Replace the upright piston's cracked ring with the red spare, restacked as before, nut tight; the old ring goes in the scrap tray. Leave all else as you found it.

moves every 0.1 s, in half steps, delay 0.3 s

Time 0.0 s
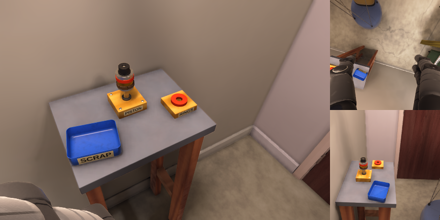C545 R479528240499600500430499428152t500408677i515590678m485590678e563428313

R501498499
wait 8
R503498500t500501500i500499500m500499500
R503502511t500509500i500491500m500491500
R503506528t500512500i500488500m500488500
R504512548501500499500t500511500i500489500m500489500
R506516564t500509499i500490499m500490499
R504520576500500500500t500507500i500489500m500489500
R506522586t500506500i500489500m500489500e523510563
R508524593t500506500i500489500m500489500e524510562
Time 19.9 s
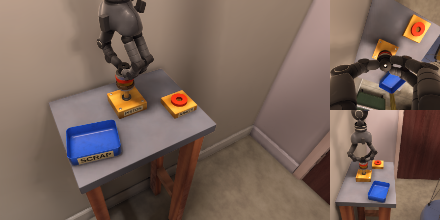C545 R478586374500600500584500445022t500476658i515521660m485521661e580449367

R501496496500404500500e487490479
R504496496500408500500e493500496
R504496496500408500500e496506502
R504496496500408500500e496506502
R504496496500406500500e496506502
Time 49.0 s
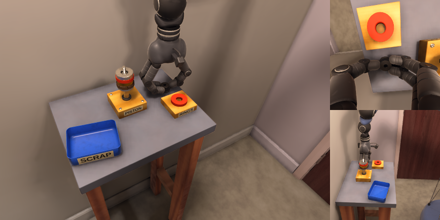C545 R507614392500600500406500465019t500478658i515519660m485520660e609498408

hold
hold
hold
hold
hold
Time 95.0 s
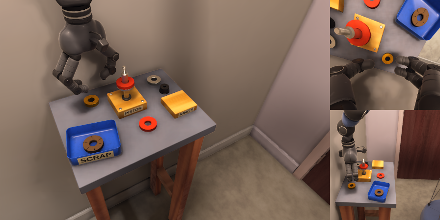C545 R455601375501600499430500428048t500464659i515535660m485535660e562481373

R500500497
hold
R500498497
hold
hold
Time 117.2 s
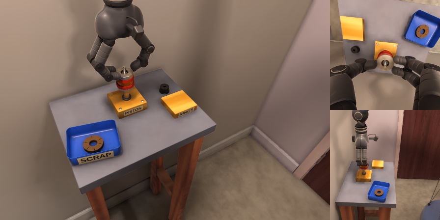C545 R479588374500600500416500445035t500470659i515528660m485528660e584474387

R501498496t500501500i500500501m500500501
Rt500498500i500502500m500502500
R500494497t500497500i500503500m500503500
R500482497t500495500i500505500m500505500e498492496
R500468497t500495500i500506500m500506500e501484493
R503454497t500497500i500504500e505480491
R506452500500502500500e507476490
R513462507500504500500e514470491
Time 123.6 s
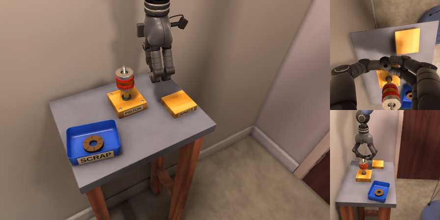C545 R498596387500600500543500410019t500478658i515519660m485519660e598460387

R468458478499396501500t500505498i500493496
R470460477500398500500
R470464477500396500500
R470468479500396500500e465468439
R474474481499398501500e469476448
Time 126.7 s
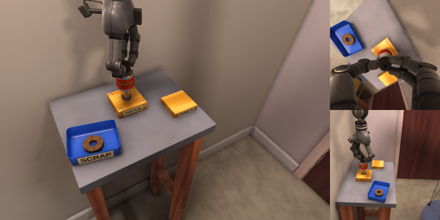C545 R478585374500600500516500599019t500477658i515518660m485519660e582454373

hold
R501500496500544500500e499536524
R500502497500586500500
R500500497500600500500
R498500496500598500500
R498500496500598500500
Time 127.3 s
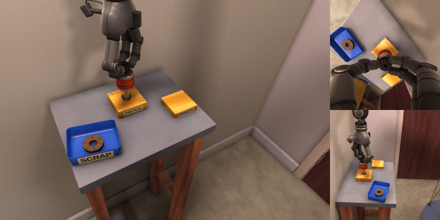C545 R478585374500600500538500593019t500477659i515519660m485519660e582458376

R500500497500598500500
R500500497501596499500e495536517
R500500497501596499500
R500500497500598500500
R500500497500598500500e498534517
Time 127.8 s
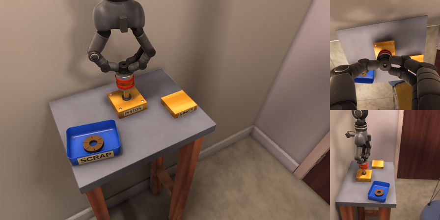C545 R478585374500600500597500524019t500477659i515518660m485519660e584469384

R500500497500598500500
R500500497500598500500
R500500497501598499500e497532511
R500500497501598499500
R500500497500596500500
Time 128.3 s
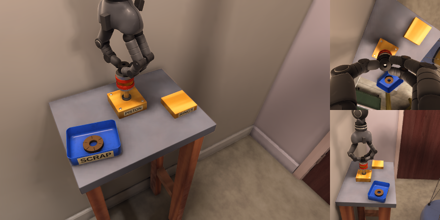C545 R479585374500600500576500435019t500477659i515518660m485519660e584477389

R500500497500596500500e496530510
R501500499500594500500
R500500497501592499500e497512503
R503500497501588499500e497506500
R501500496500586500500e497492494
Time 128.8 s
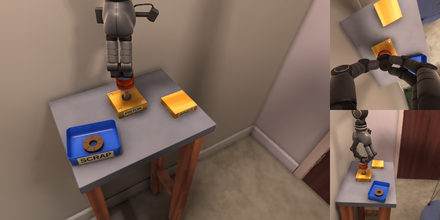C545 R479585374500600500494500400019t500477659i515518660m485519659e584485392

R503500497500588500500e498494496
R501500496501590499500
R501500496501592499500e496510502
R501500496500588500500e498490496
R501500496500586500500
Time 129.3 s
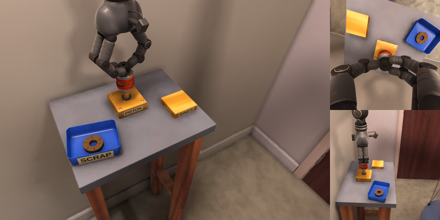C545 R479585374500600500420500440019t500477659i515518660m485519659e584484392

R501500496501584499500
R501500496501584499500e496504499
R503500494500588500500e498490496
R503500494500592500500
R501500496500582500500t500503499i500495498m500495498e497512503
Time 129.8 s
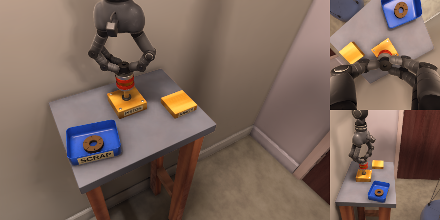C545 R479585374500600500402500520019t500477659i515518659m485519659e584486393

R501500496501556499500t500501500i500499500m500499500e496492493
R501500496501530499500t500498500i500501500m500501500e494482489
R501500496500512500500t500497500i500502500m500502500
Rt500496500i500504500m500504500
R500500497
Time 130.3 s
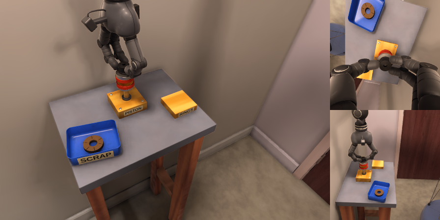C545 R479585374500600500437500578020t500477659i515519660m485520660e584484392

hold
R500498497500484500500i500503501e496488493
R500498497500446500500m500502501e497474486
R500498497500414500500i500503501
R500496497500402500500t500501500m500502500e497474486
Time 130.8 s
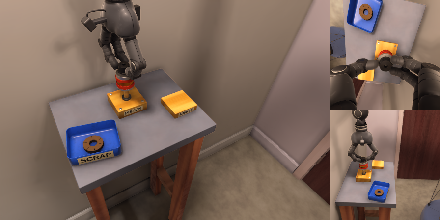C545 R479586374500600500438500579027t500473659i515522659m485522659e584483391

R501496499500402500500m500501500
R501496499500404500500e500474486
R501498499499404501500
R500496500499404501500e497474483
R500496500500404500500
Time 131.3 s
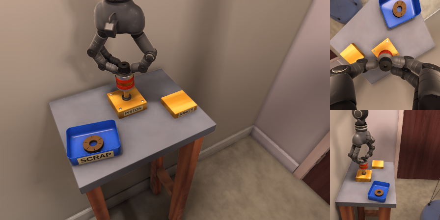C545 R479586374500600500400500507029t500473659i515525660m485525660e584474387

R500496497501404501500
R498498496500404500500e492474479
R500498497500400500500
R499496499500400500500e491468472
R499496499500400500500
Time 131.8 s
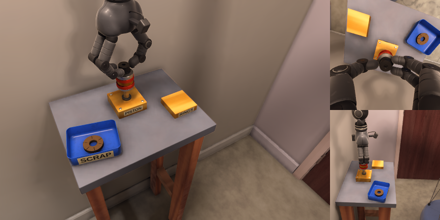C545 R479586374500600500435500424029t500473659i515525660m485525660e584466383

R500494497500400500500
R500496497499398501500e489470471
R500496497499398501500
R500496497500400500500
R498498496500398500500e484474462
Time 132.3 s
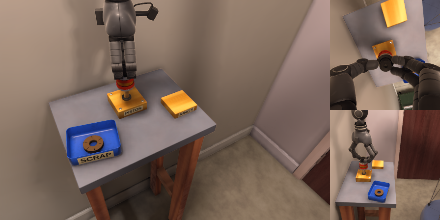C545 R479586375500600500526500403029t500473659i515525660m485525660e582457375

R498496496499398501500
R501496496499398501500
R500496497501396501500e483472457
R500496497500398500500
R500496494500404500500e490494482
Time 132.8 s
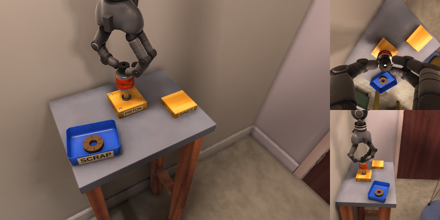C545 R478585374500600499595499469029t500473659i515525660m485525660e579447364

R501498496499408501500e497506503
R503498500499408501500e499506507
R501496499500408500500e496506504
R500496494500408500500e494508503
R500498494500406500500e494508503
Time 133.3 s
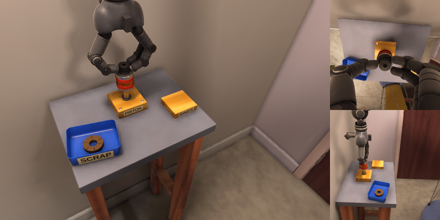C545 R478585374500600500580500559029t500473659i515525660m485525660e577442356

R501498496500408500500e496506504
R501498499500410500500t500502499i500499500m500499500e496506504
R501496499500428500500t500506499i500495500m500495500e496508504
R500496497500454500500t500505500
R500498497500478500500t500499500i500495500
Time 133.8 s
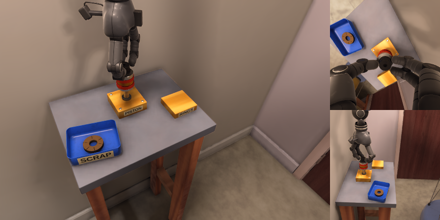C545 R479585374500600500504500600029t500473659i515525660m485525660e577441356

R501498499500494500500i500495500m500495500
Ri500501500
Ri500501500m500496500
Rm500495500e496512510
R498496496500532500500t500502500i500499500m500500501e504528534
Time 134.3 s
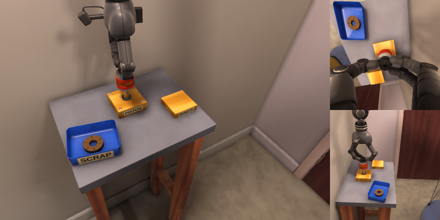C545 R479585374500600500474500596022t500474659i515519660m485519660e577441356

R498498496500578500500t500505499i500497499m500498499
R498500496500600500500t500508497i500494498m500496497
R498498496501604499500t500510496i500493497m500493496
R497498497501604499500t500509496
R497498497500602500500t500509496i500493497m500492496
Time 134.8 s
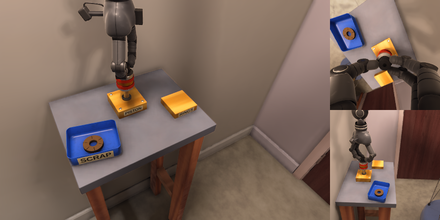C545 R479585374500600500512500599020t500475658i515519660m485517661e579445362

R499498499500602500500
R499498499501602499500e501540531
R497498500501602499500
R497498500500604500500
R499498501501602501500e502540530
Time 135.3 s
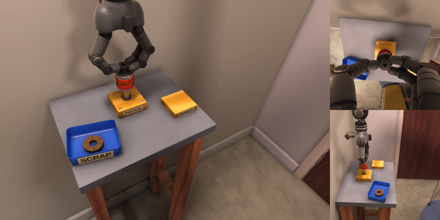C545 R479585374500600500589500545019t500476658i515519660m485517660e582455373

R500498500501598501500
R500500500500598500500
R500500500500598500500e499536521
R500500500501598499500
R503500500501598499500
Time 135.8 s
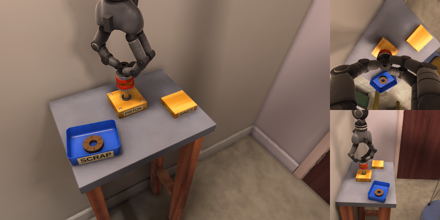C545 R478585374500600500588500452019t500476658i515519660m485517661e583464381

R503498500501598501500
R503498500501598501500e500532517
R504500498501598499500
R503500497501596499500
R503500497501596499500e499530513
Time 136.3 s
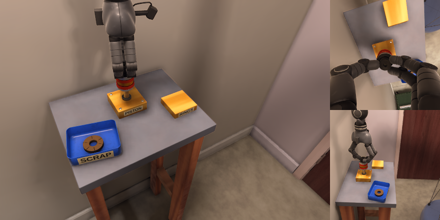C545 R478585374500600500512500401019t500477658i515519660m485518661e584474387

R504500496501596499500
R504500496501596499500
R504500496503592500500e496528510
R503500494501590499500
R503500494501586499500e496520504
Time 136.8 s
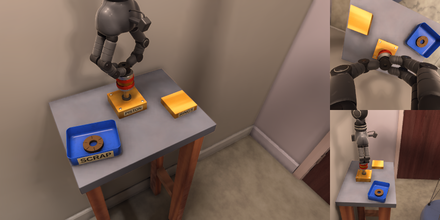C545 R478585375500600500427500432019t500477658i515519660m485518660e584481391

R503500494501586499500e496508499
R501500493501586499500e496506499
R501500493500586500500e494494494
R501500493500588500500e493498496
R501500493501590499500t500507497m500492497
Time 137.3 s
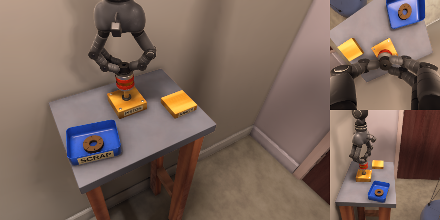C545 R479585375500600500401500511019t500477658i515519660m485518660e584486393

R500500492499572499500t500503499i500496499m500496499e493508499
R498500493499544499500t500499500i500501500m500501500e494482489
R500500494501522499500t500498500i500502500m500502500
Rt500497500i500503500m500503500
R498500496500500500500t500496500i500504500m500504500
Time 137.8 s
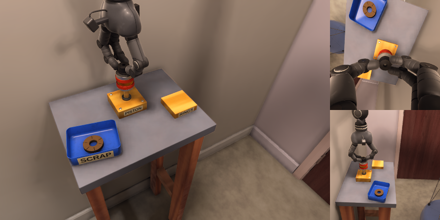C545 R479585375500600500435500576020t500476658i515520660m485518661e585485393

Rt500498500
Ri500503500m500504501
R500498497500498500500
R500498497500470500500e497478489
R501498499500430500500m500503501
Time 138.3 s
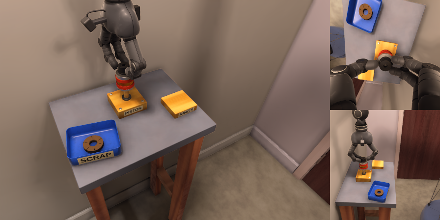C545 R479586374500600500440500580027t500472658i515524660m485521660e584483391

R501496496500408500500e497474486
R500498497500402500500m500503500
R501496499500404500500t500501500m500501499e497474486
R501496499500404500500
R500496497499404501500e495476485
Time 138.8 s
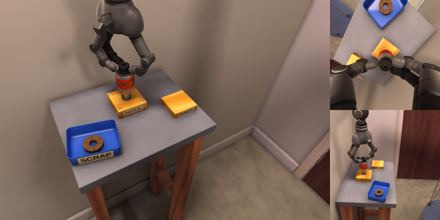C545 R479586374500600500407500537029t500473658i515525660m485524661e584477389

R499498499499402501500
R500496500500404500500e492474479
R500496500500402500500
R500496497500404500500e491472478
R500498497500402500500
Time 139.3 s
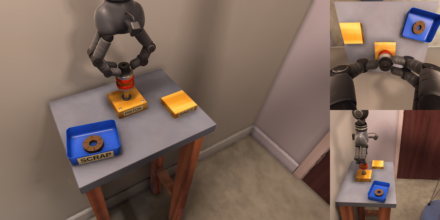C545 R479586374500600500415500447029t500473658i515525660m485525660e584469385

R500498497500398500500e490472473
R500498497500398500500
R500496497500400500500e489470471
R499496499500400500500
R500496497500398500500e488470466
